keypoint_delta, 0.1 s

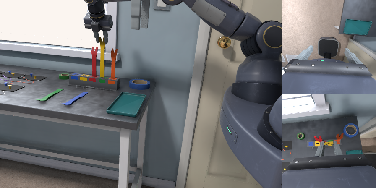R -170 108 1017, 8 83 55, 98 3 -18, 29. L -1 15 584, 0 100 0, 18 0 98, 110. Camera 344, 2 33 94, 100 -7 0

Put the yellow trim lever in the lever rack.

R502503511509494505492495508 L500500500500500500500500500
